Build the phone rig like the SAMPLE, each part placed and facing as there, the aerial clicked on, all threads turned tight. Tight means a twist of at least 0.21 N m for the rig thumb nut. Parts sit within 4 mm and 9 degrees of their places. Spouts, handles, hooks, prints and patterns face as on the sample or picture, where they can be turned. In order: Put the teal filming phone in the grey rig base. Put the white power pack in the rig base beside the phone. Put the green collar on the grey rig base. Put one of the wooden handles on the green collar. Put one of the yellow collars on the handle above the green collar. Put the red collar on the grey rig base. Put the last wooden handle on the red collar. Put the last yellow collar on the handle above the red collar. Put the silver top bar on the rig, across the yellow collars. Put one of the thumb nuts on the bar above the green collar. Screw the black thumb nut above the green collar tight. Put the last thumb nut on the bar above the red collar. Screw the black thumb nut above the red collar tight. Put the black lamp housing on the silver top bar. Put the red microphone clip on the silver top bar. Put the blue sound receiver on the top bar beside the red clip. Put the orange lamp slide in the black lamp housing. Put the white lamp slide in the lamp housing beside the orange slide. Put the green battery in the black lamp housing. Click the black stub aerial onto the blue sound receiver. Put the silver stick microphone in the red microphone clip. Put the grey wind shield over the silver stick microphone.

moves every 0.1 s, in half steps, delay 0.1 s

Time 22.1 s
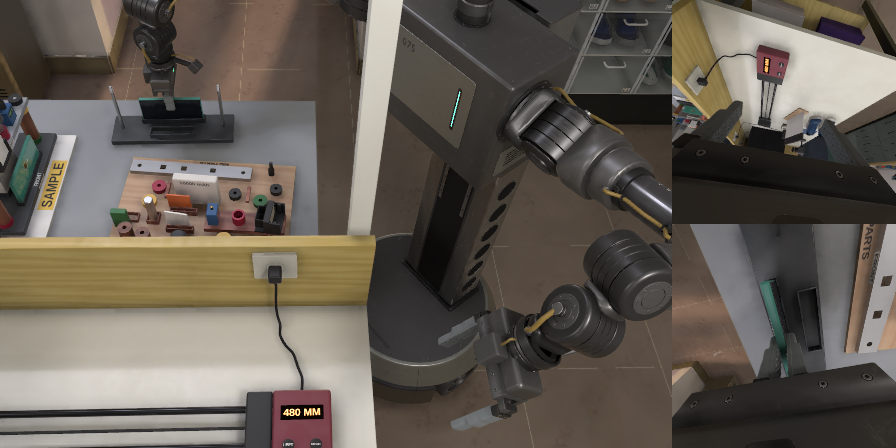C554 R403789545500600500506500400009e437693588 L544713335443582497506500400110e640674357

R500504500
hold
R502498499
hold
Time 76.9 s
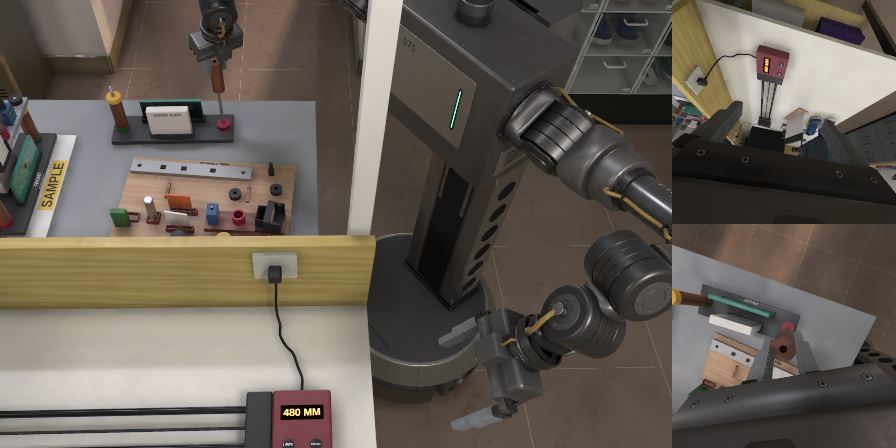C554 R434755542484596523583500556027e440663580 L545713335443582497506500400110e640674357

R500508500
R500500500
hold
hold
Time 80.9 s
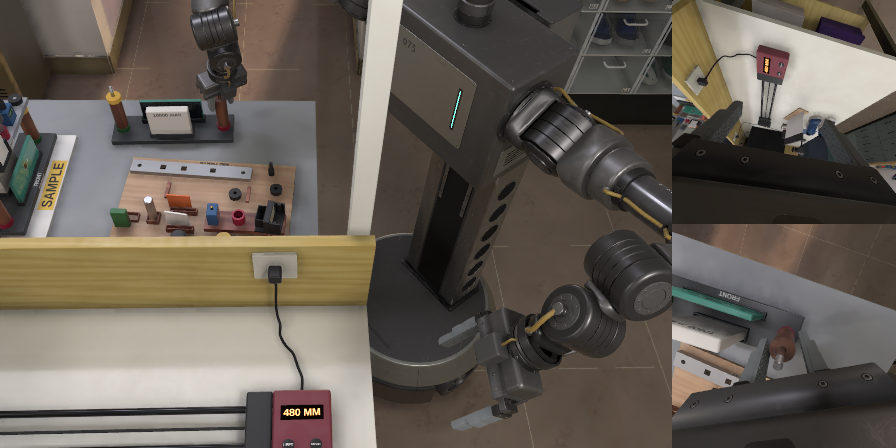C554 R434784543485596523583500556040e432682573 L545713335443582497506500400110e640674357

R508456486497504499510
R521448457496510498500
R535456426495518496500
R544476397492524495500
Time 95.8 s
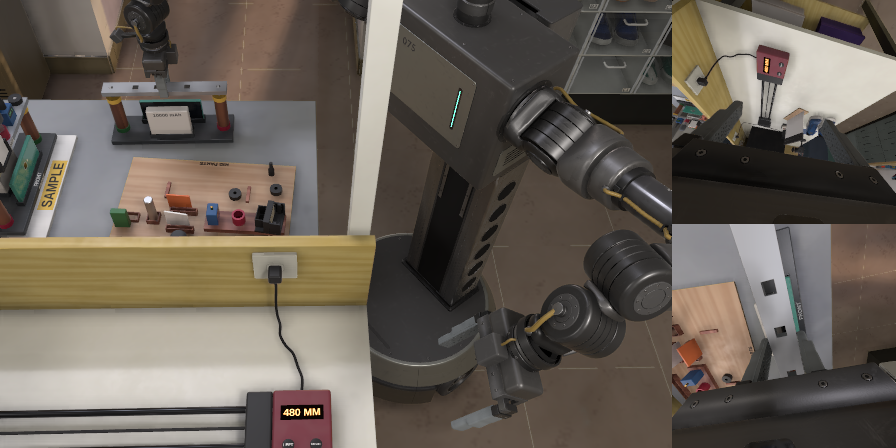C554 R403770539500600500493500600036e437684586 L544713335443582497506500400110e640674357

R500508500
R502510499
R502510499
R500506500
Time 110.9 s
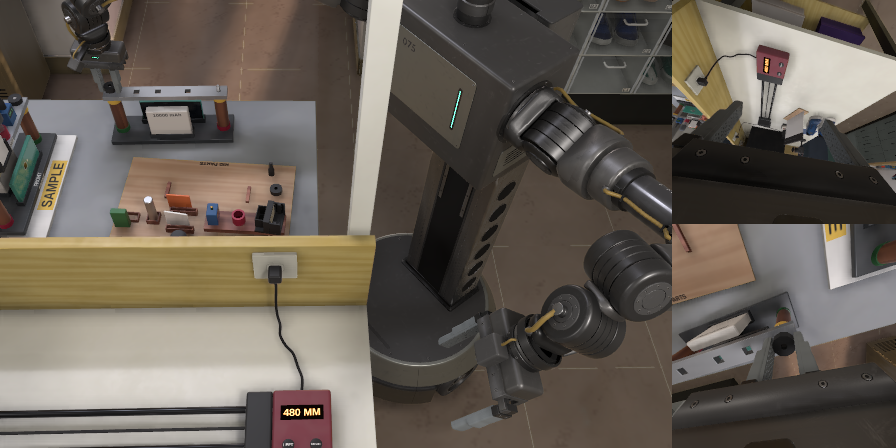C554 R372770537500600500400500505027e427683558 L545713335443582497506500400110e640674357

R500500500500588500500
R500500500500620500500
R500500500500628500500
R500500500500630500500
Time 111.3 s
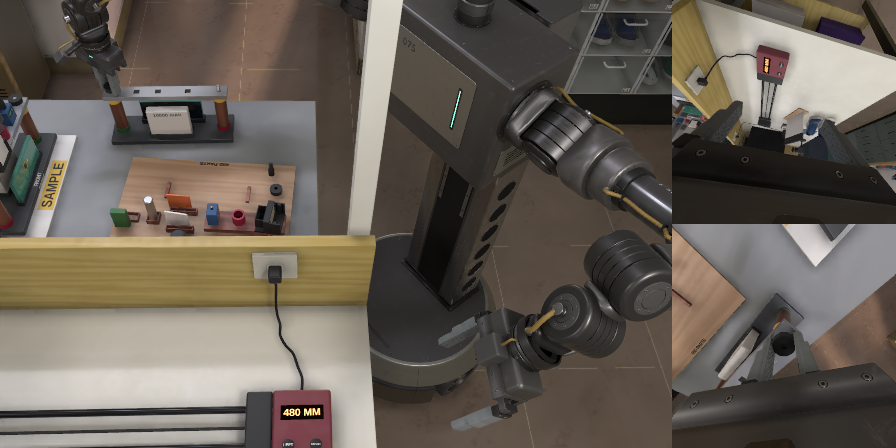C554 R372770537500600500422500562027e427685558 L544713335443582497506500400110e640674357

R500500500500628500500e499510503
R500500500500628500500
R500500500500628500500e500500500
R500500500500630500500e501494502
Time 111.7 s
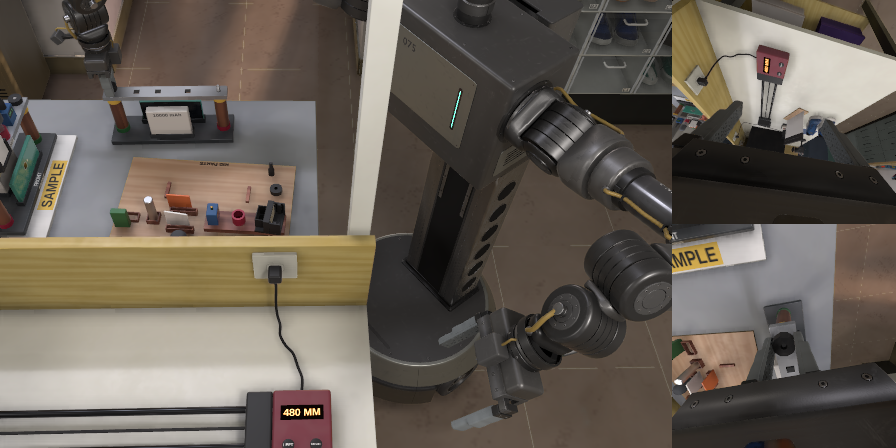C554 R372770537500600500500500600027e427688559 L545713335443582497506500400110e640674357

R500500500500630500500
R500500500500630500500e500500500
R500500500500630500500e501496502
R500500500500628500500
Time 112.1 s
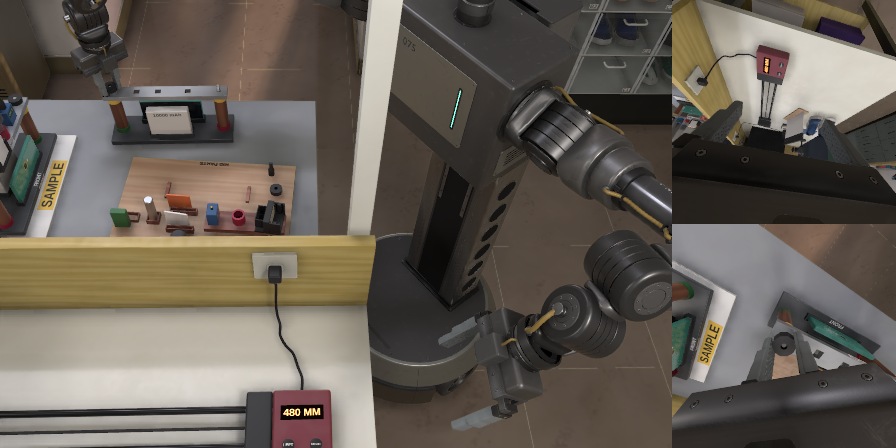C554 R372770537500600500578500562027e427688559 L545713335443582497506500400110e640674357

R500500500500628500500e500500500
R500500500500628500500
R500500500500628500500e501498502
R500500500500630500500e501496502
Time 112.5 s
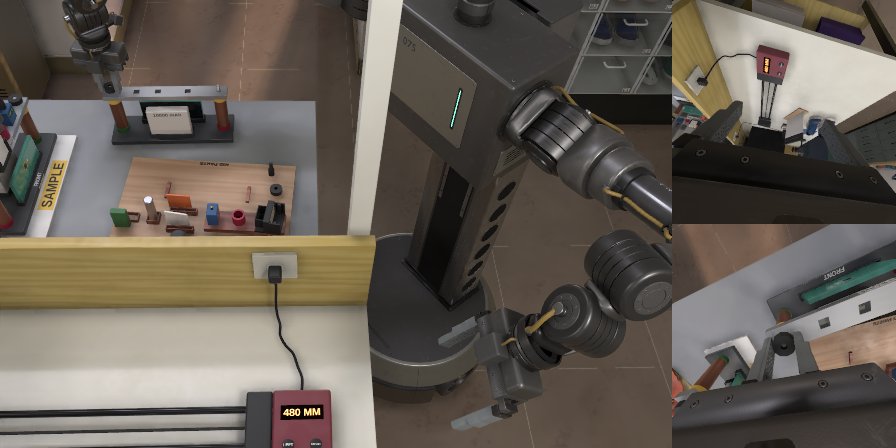C554 R372770537500600500598500478027e427688559 L545713335443582497506500400110e640674357

R500500500500630500500
R500500500500628500500e500500500
R500500500500630500500e501498502
R500500500500630500500e501498502
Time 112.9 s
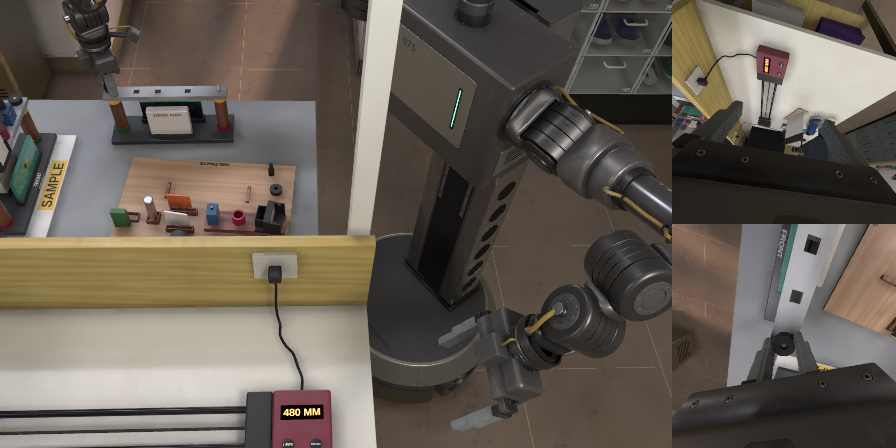C554 R372770537500600500543500410027e427688559 L545713335443582497506500400110e640674357

R500500500500626500500
R500500500500590500500
hold
R500500500500508500500
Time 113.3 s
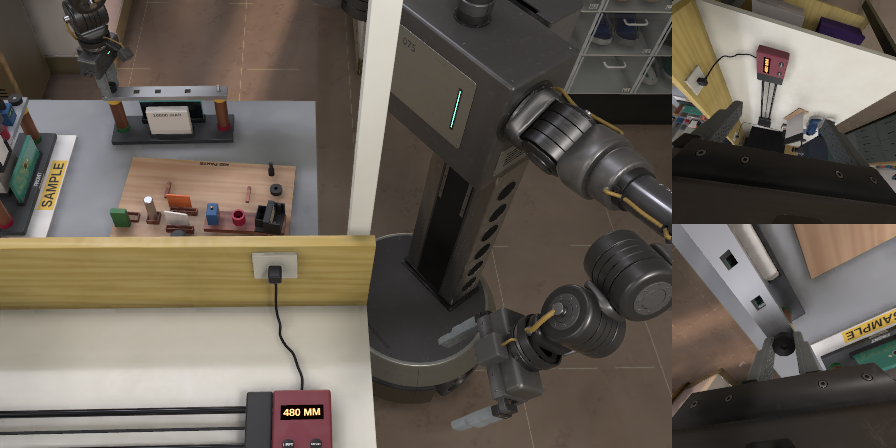C554 R372770537500600500472500404027e427689559 L545713335443582497506500400110e640674357

hold
hold
R500500500500500500510
R500500500500500500509
hold
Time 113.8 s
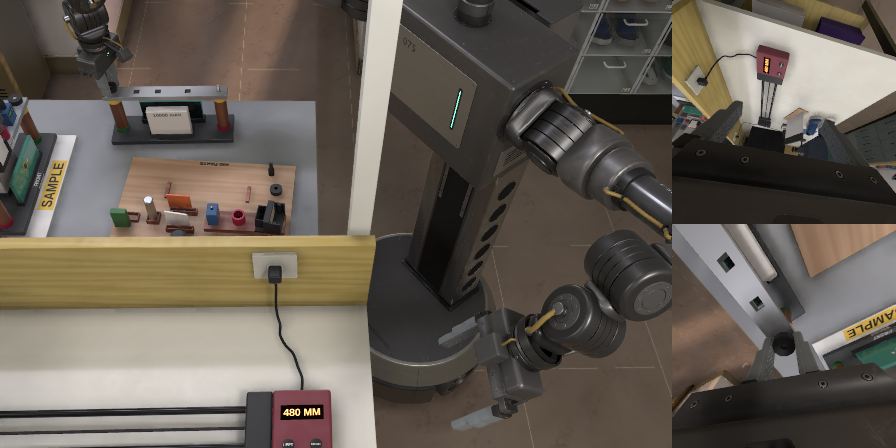C554 R372770537500600500471500404031e427689559 L545713335443582497506500400110e640674357

hold
R500500500500482500500
R500498500500436500500
R500498500500394500500e503480501
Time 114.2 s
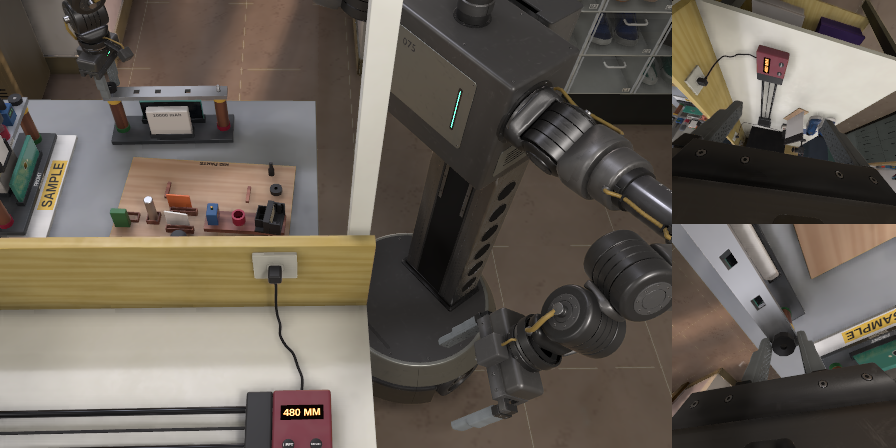C554 R371770537500600500480500402036e427689559 L545713335443582497506500400110e640674357

R500500500500374500500
R503500501500372500500
R502500499500372500500
R500500500500372500500
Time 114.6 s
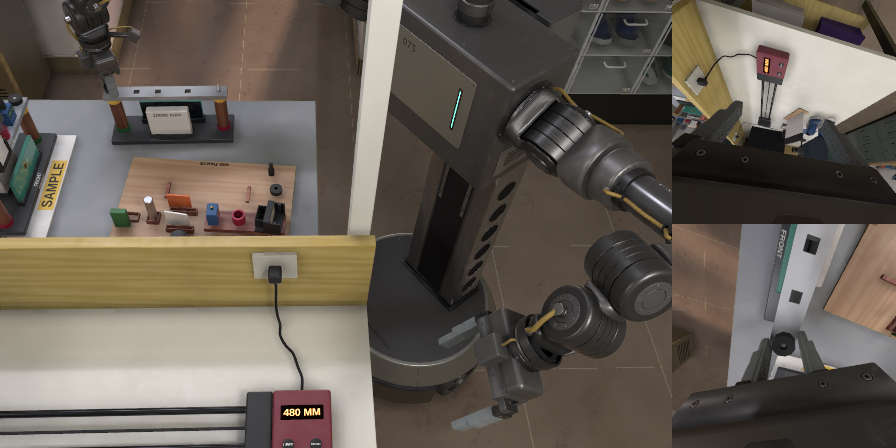C554 R372770537500600500562500421036e427685559 L545713335443582497506500400110e640674357

R500500500500370500500
R500498500500372500500e500498500
R500500500500372500500
R500500500500372500500e500502500
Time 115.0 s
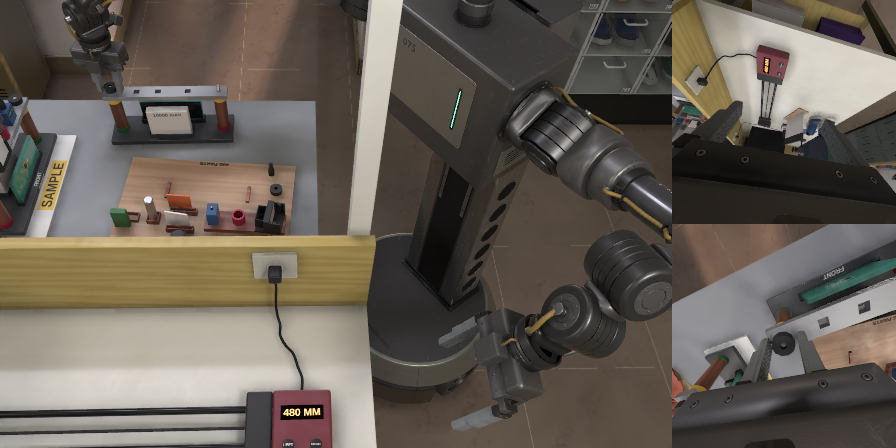C554 R372770537500600500600500500036e427683559 L545713335443582497506500400110e640674357

R501500502500372500500
R501500502500372500500e499502498
R500498500500370500500
R500500500500372500500e500502500
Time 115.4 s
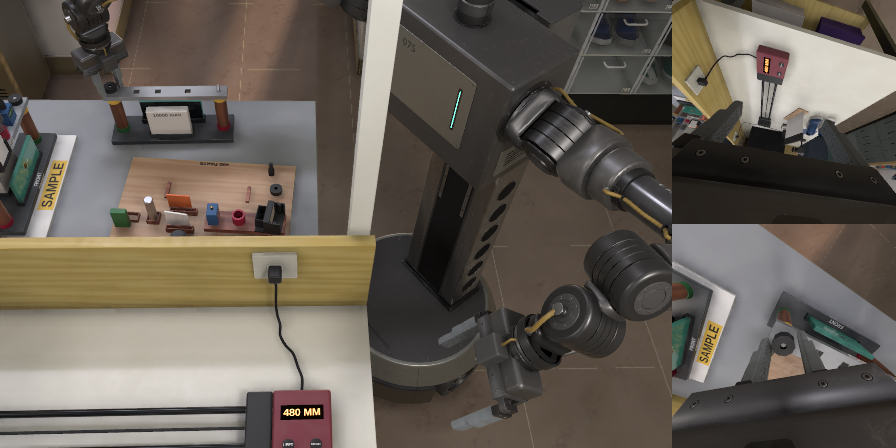C554 R372770537500600500563500578036e427683558 L545713335443582497506500400110e640674357

R500500500500370500500e500506504
R498500501500372500500
R498500501500370500500e501498502
R500500500500372500500
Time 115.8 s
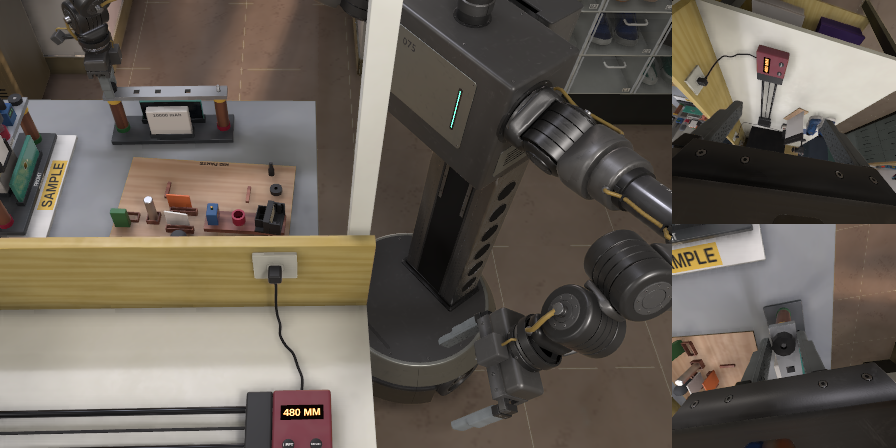C554 R371770537500600500478500598036e427684558 L544713335443582497506500400110e640674357

R502500499500370500500e501504506
R500498500500370500500
R501500502500370500500e500504504
R500500500500390500487
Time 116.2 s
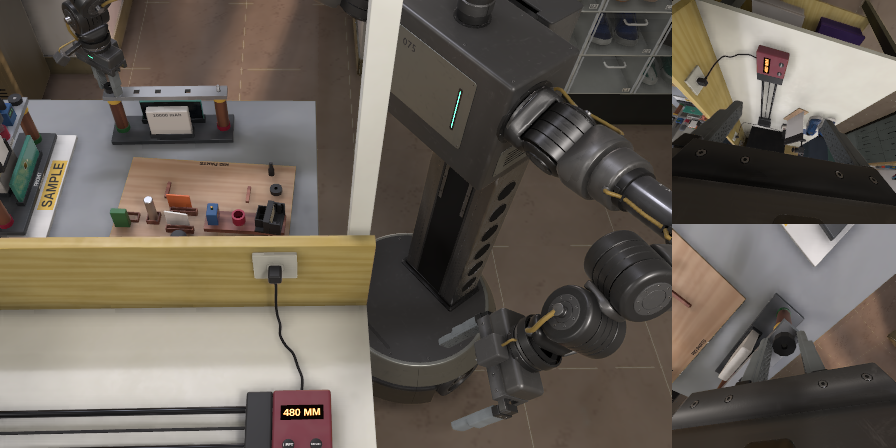C554 R372770537500600500410500543036e427683558 L545713335443582497506500400110e640674357

R500500500500438500500
R500500500500478500500
hold
R500498500500518500500
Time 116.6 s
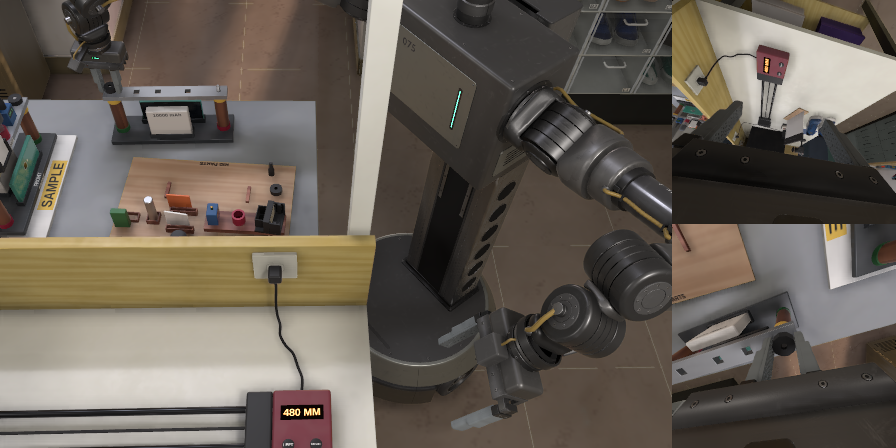C554 R372770537500600500400500505029e427683558 L544713335443582497506500400110e640674357

R500498500500566500500
R500500500498606501490
R500500500498626501500
R500500500500628500500
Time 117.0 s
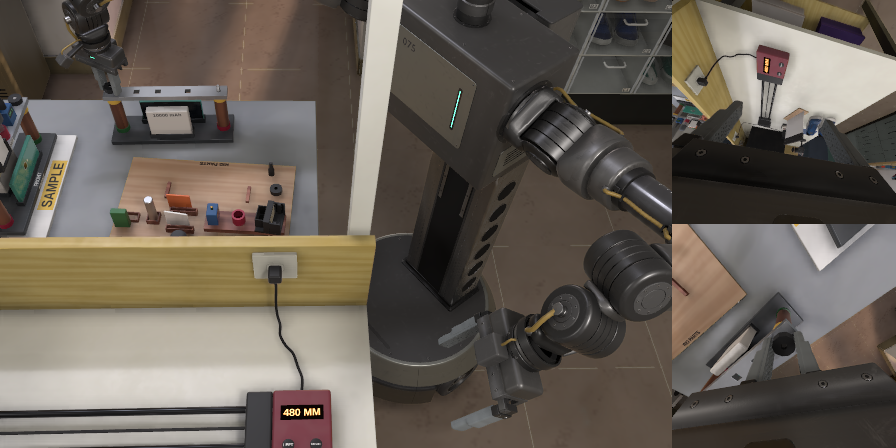C554 R372770537500600500415500552029e427685559 L544713335443582497506500400110e640674357

R500500500500630500500
R500500500500628500500e499504498
R500500500500630500500
R500500500500630500500e501496502
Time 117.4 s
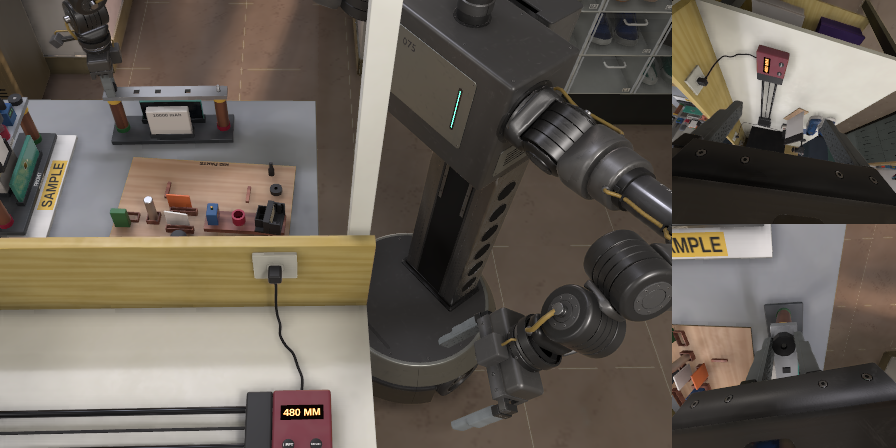C554 R372770537500600500488500599029e427688559 L545713335443582497506500400110e640674357

R500500500500628500500
R500500500500628500500e501496502
R500500500500628500500e501496502
R500500500500628500500
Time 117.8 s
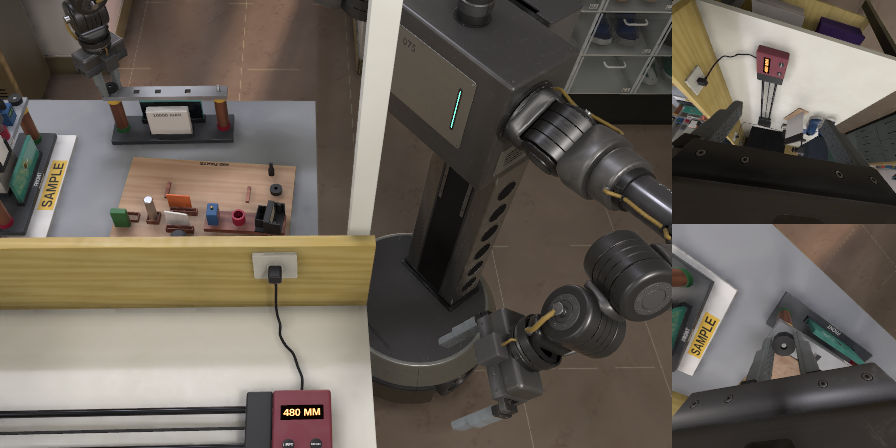C554 R372770537500600500570500571029e427688559 L545713335443582497506500400110e640674357

R500500500500630500500e500500500
R500500500500630500500
R500500500500628500500e501496502
R500500500500630500500e501496502
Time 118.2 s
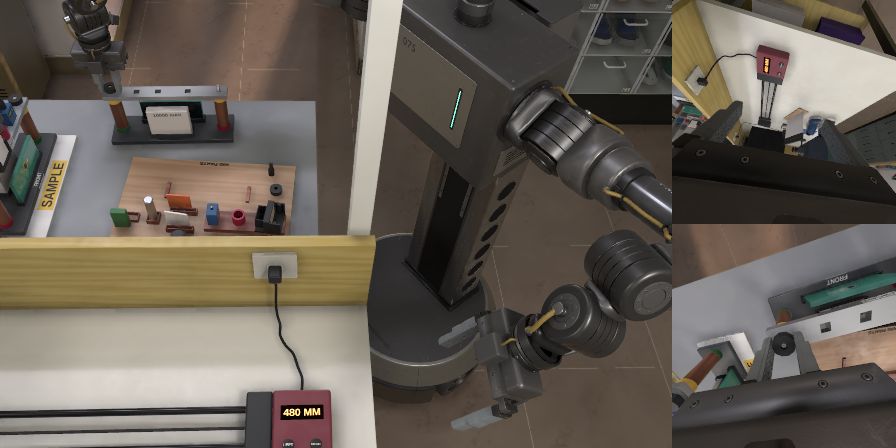C554 R372770537500600500599500489029e427688559 L545713335443582497506500400110e640674357

R500500500500630500500
R500500500500630500500e500500500
R500500500500628500500e501496502
R500500500500628500500
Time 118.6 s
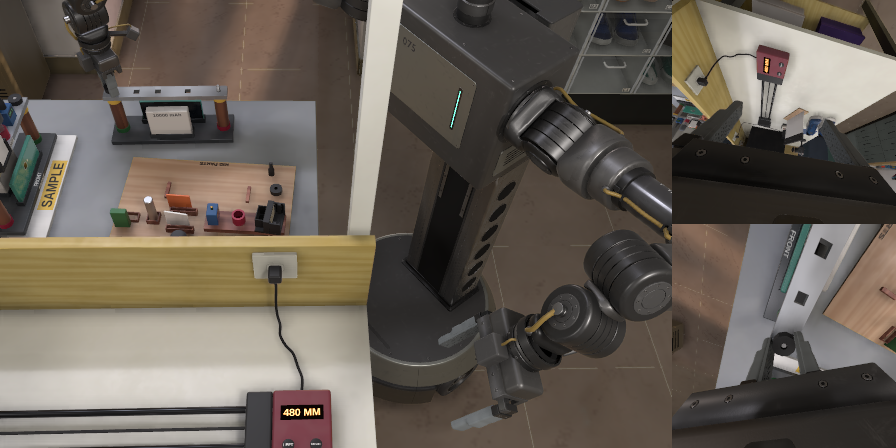C554 R371770537500600500553500415029e427688559 L544713335443582497506500400110e640674357

R500500500500628500500e500502500
R500500500500612500500
R500500500500564500500
hold
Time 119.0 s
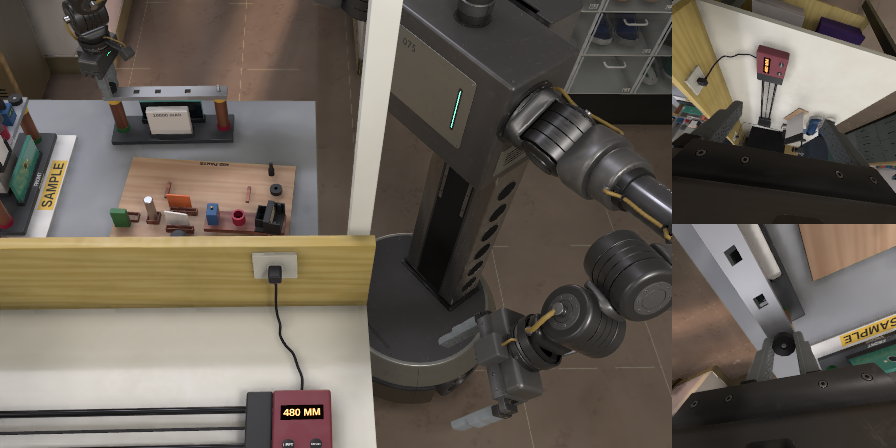C554 R371770537500600500475500403029e427688559 L545713335443582497506500400110e640674357

hold
hold
R500500500500500500510
R500500500500500500508
hold
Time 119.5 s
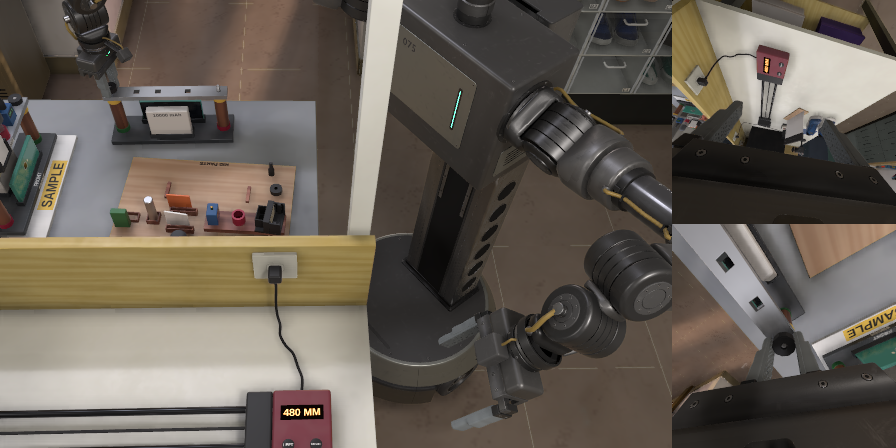C554 R371770537500600500471500404034e427689559 L545713335443582497506500400110e640674357

hold
R501498502500482500500
R501498502500436500500e502482499
R500500500500394500500
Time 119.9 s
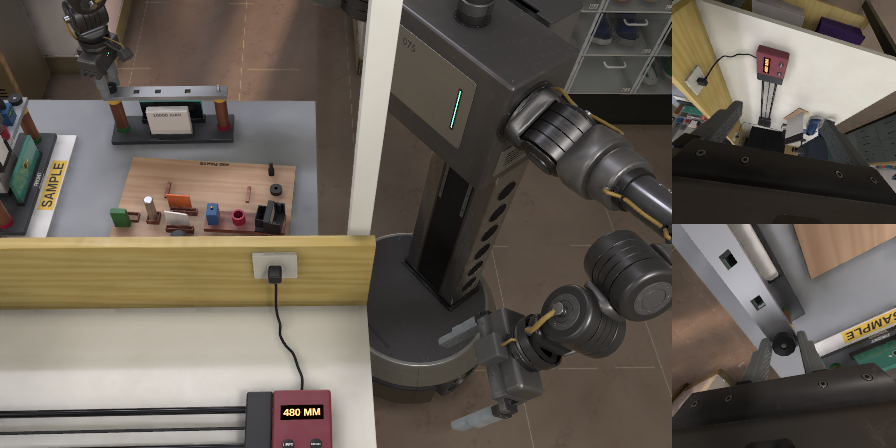C554 R371770537500600500480500402037e427689559 L545713335443582497506500400110e640674357

R502500499501374502500
R502500499500372500500
R500498500500370500500
R500500500500372500500
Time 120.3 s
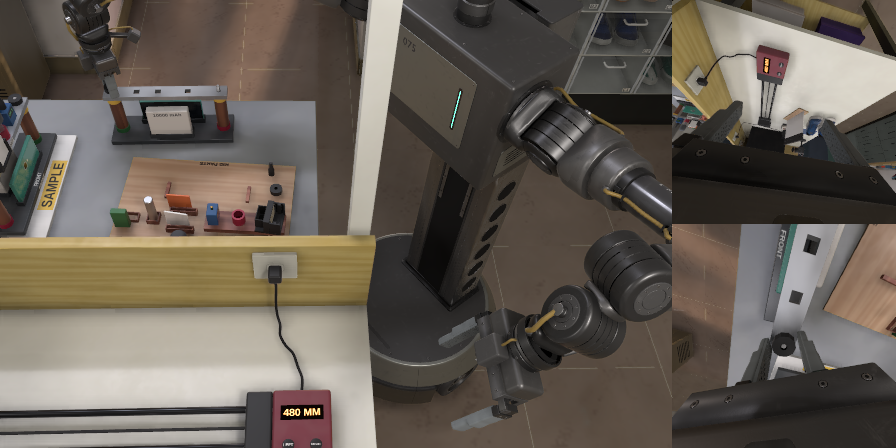C554 R372770537500600500562500421037e427685559 L545713335443582497506500400110e640674357

R500500500500372500500e502496503
R501500502500372500500
R498500501500372500500e500504500
R500500500500370500500
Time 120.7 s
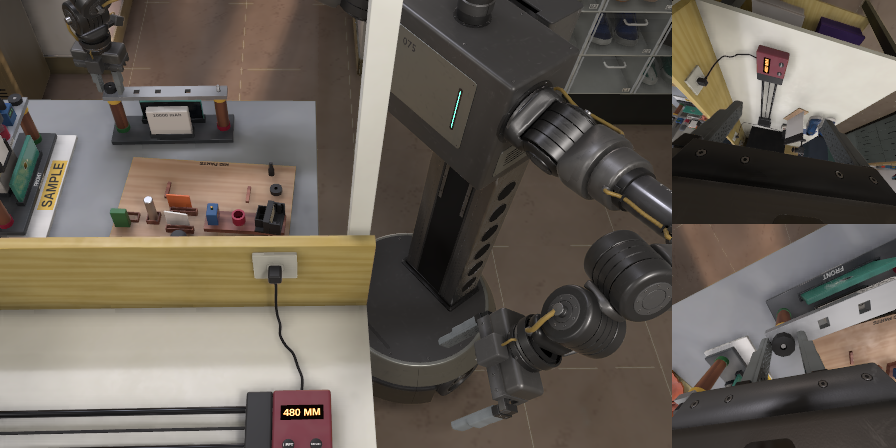C554 R372770537500600500600500499037e427683558 L545713335443582497506500400110e640674357

R500500500500372500500e500506504
R500498500500372500500
R501500502500372500500e500500500
R500500500500372500500e501500502
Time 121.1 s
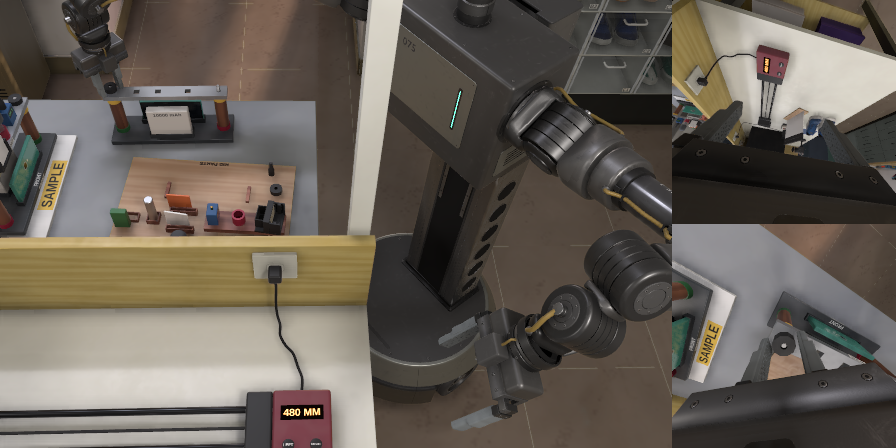C554 R372770537500600500563500578037e427684558 L544713335443582497506500400110e640674357

R500500500498370501500
R500500500500372500500e500500500
R500500500500370500500
R500500500500370500500e499504498
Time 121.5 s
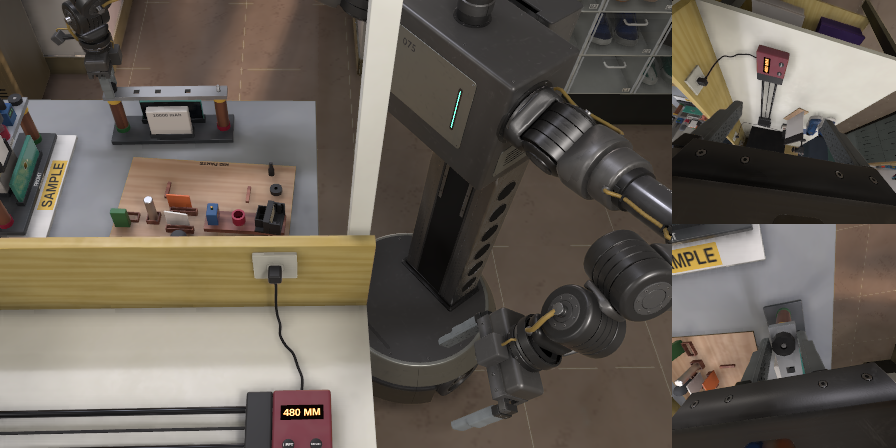C554 R372770537500600500478500598037e427683558 L545713335443582497506500400110e640674357

R500498500500372500500
R500498500500374500500e501504506
R500498500498372501500
R501500502500390500486
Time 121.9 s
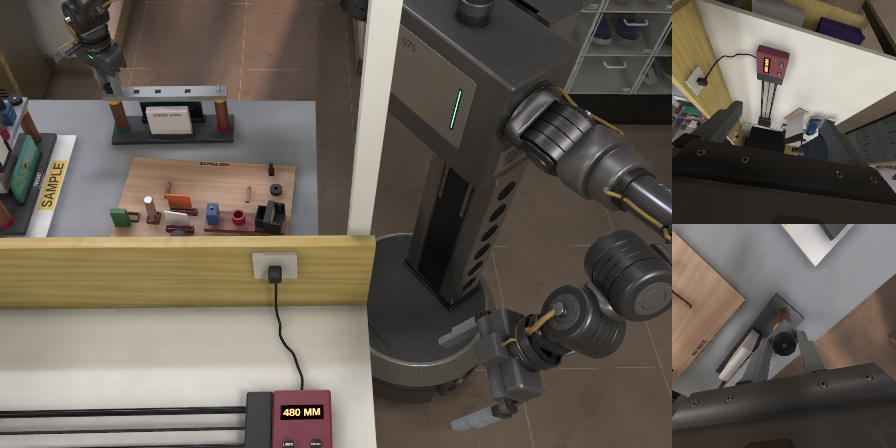C554 R372770537500600500410500544037e427683558 L545713335443582497506500400110e640674357

R500500500500436500500
R500500500500478500500
hold
R500500500500518500500
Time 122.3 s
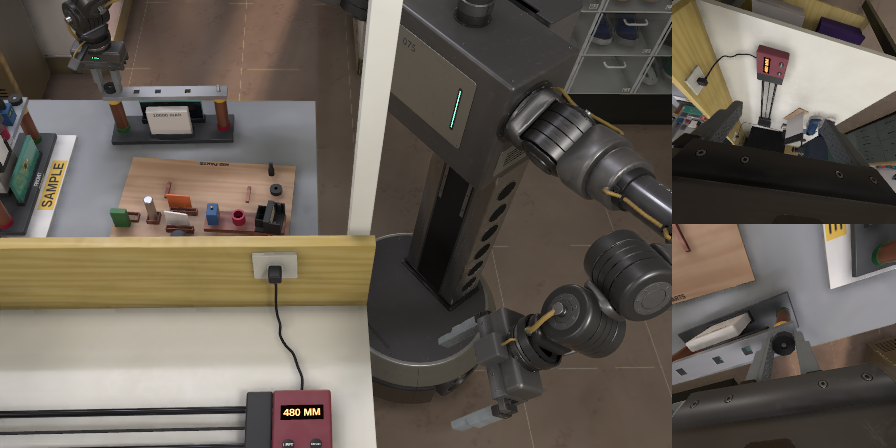C554 R372770537500600500400500505029e427682558 L544713335443582497506500400110e640674357

R500500500500564500500
R500500500500606500490
R500500500500626500500
R499500498500628500500
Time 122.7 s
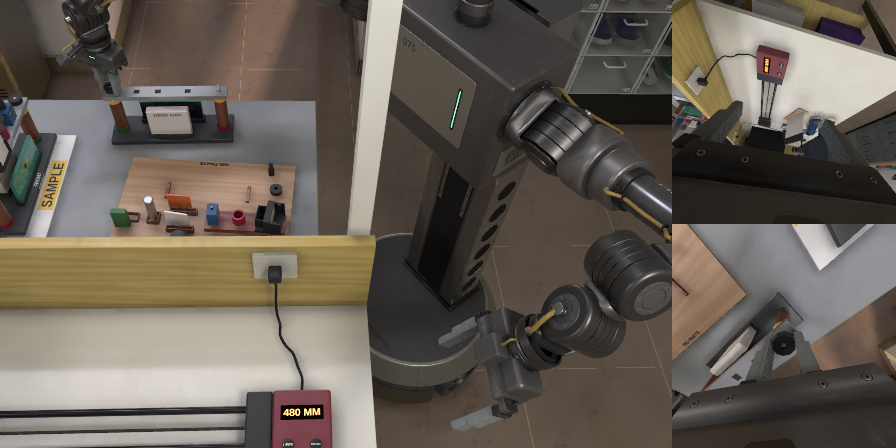C554 R372770537500600500415500553029e427684558 L545713335443582497506500400110e640674357

R499500498500630500500
R500500500500628500500
R500500500500628500500e500504504
R500500500500616500500
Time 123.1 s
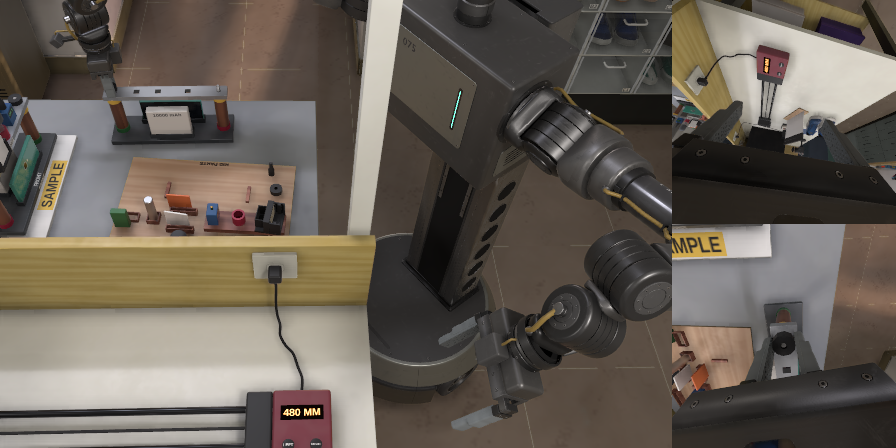C554 R372770537500600500488500599029e427688559 L545713335443582497506500400110e640674357

R498500501500588500500
R498500501500558500500e501498502
R498500501500544500500
R498500501500542500500
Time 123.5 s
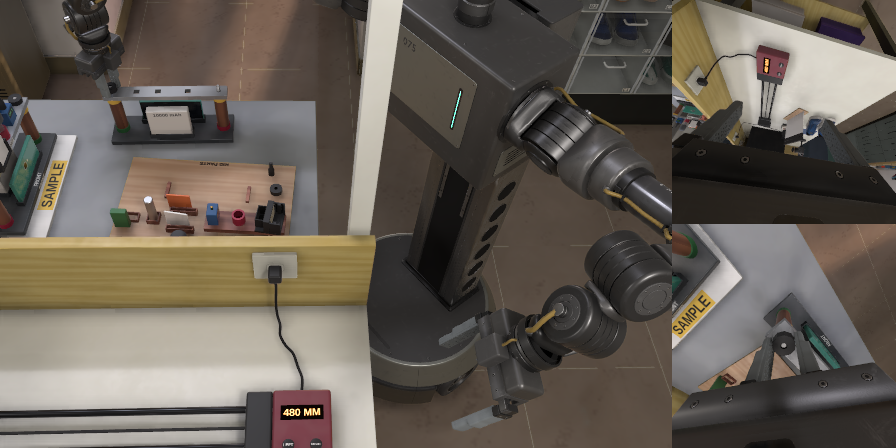C554 R372770537500600500544500590029e427688559 L545713335443582497506500400110e640674357

R498500501500542500500e501496502
R498500501500554500500
R498500501500584500500e500500500
R498500501500612500500e501494502
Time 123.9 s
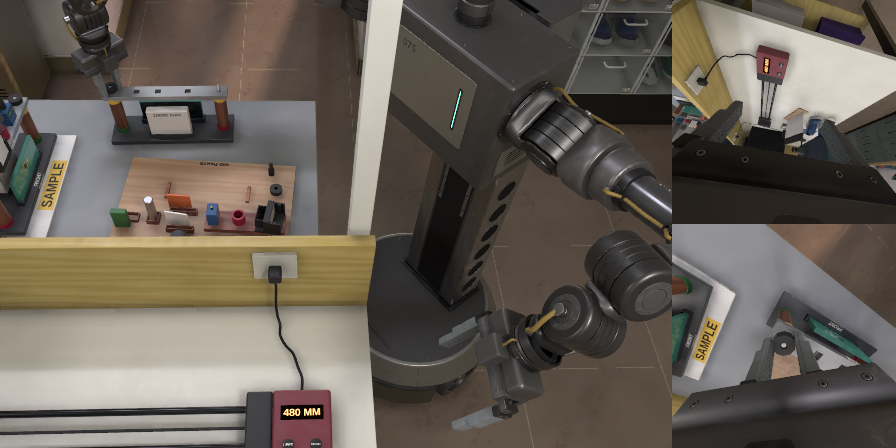C554 R372770537500600500573500569029e427688559 L545713335443582497506500400110e640674357

R498500501500626500500
R499500503500630500500e500500500
R501500502500628500500e500498500
R501500502500630500500
